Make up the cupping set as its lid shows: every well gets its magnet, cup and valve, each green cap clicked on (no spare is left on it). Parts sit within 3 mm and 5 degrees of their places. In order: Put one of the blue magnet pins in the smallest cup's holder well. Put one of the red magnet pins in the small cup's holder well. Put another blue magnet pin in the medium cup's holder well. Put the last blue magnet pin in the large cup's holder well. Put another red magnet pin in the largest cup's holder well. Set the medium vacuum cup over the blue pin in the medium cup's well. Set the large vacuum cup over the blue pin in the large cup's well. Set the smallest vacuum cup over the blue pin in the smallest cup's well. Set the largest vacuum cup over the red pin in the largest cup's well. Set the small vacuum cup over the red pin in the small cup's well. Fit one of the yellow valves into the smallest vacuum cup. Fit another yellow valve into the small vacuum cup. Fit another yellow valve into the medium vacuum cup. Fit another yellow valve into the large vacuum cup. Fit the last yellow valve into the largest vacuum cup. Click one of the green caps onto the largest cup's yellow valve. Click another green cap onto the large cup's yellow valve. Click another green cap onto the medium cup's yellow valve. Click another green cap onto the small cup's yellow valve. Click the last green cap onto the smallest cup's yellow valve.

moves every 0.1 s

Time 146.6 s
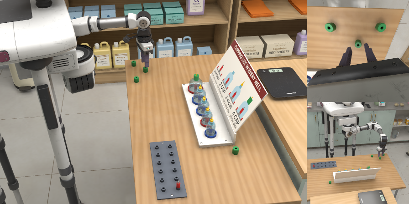C538 R487737632500600500465500594038e398686624

R500501500
hold
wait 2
R500504500
R500510500
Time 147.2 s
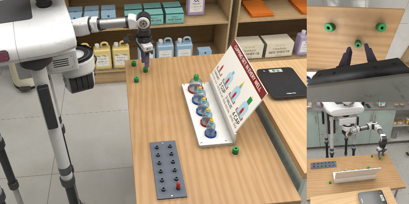C538 R487738632500600500465500594038e398686624

R500516500
R500518501
R500515500
R500510500
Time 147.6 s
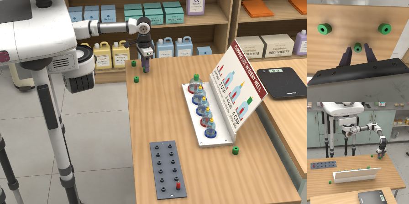C538 R487745632500600500465500594038e397689625

hold
hold
R500500500
R500500500500500500462
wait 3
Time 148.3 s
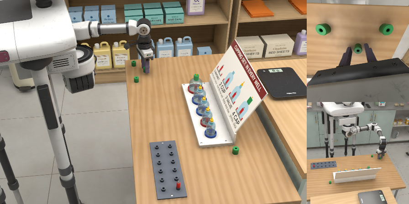C538 R487746632500600500465500594038e397690625

hold
hold
hold
hold
R500496500
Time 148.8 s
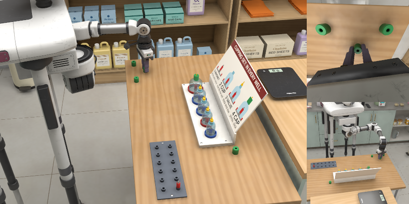C538 R487746632500600500465500594023e397690625

R501487500
R505475495
R512463487
R520458477500501500500
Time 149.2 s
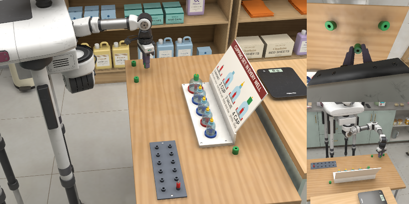C538 R489736630500600500465500594023e400685625

R527461469499502500500
R532467464499502500500
R535473462500502500500
R536477460500503500500
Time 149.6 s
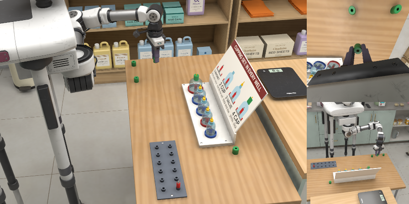C538 R500723618500600500467500594023e413676627

R537481458499503500500
R538484458499503500500
R539487457500503500500
R539489457500503500500
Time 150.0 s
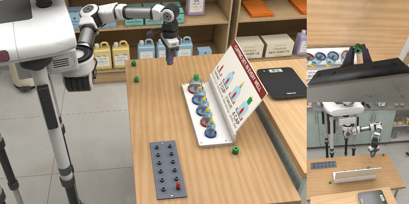C538 R516715601499600500471500596023e434670627

R539491457500503499500
R539493457
R539496456499502499500
R538500457499502500500
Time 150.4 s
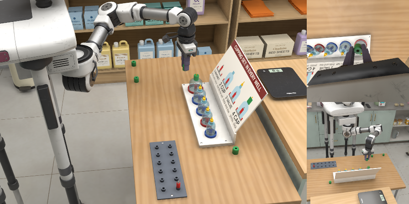C538 R534712580500600500475500597023e455666621

R537504459
R530509467
R520512478
R510511489
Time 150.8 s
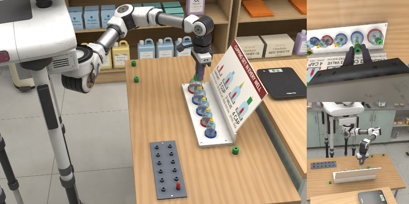C538 R546714567499600500476500597023e471667614

R504506496
hold
hold
hold
hold
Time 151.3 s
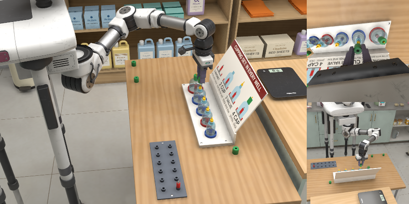C538 R547717565500600499476500597023e472667614

R499509501
R499518501
R500522501
R500519501500502500500
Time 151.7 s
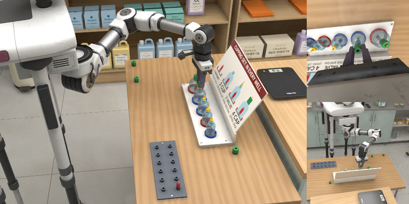C538 R547723566500600499476500597023e472670615

R500513500501508500500
R500507500501516499500
R500504500500520500500
R500503500500519500500
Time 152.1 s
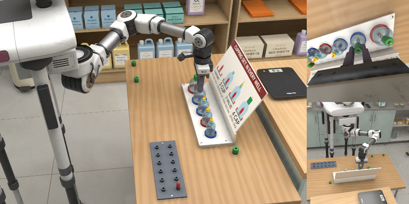C538 R547727566500600500498500600023e472673615

R500502500500512500500
R500500500
hold
hold
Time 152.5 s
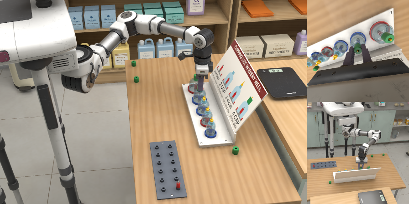C538 R547727566500600500505500600023e472674616

R500503500
R500506500
R500507500
R500508500
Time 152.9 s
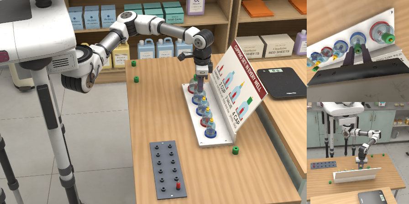C538 R547727566500600500505500600023e472674616

R500509500
hold
R500501500
R500495500
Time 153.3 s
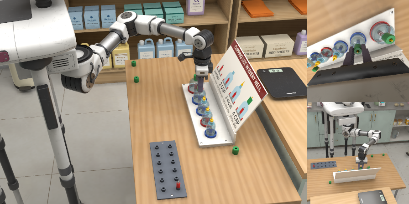C538 R547728566500600500505500600023e472674616

R500493500
hold
hold
hold
hold
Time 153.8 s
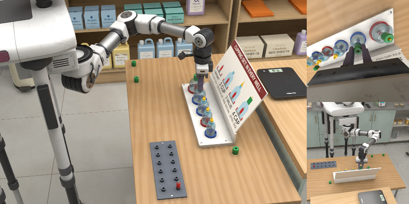C538 R547726566500600500505500600023e472674615

hold
R500497500
R500494500
R500490500500495500500
R500487500500489500500
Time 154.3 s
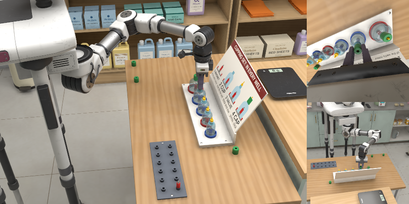C538 R547724566500600500503500600023e472672615

R500485500500487500500
R500486499500486500500
R500490499500486500500
R500494500500487500500
